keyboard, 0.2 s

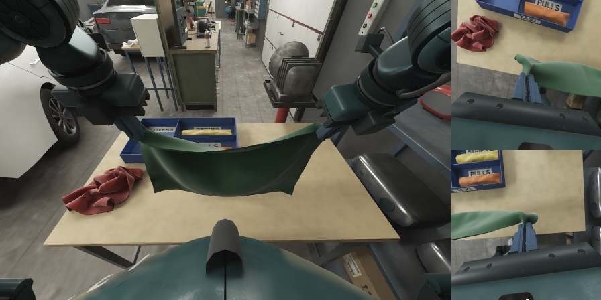R 209 214 267, -1 91 41, 99 -6 14, 4. L -186 212 264, 0 97 25, 100 0 2, 5. Base. Head 0 45. Camera 626, 0 71 71, 100 0 0

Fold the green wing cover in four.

R> r1 x1 L> r1 x1
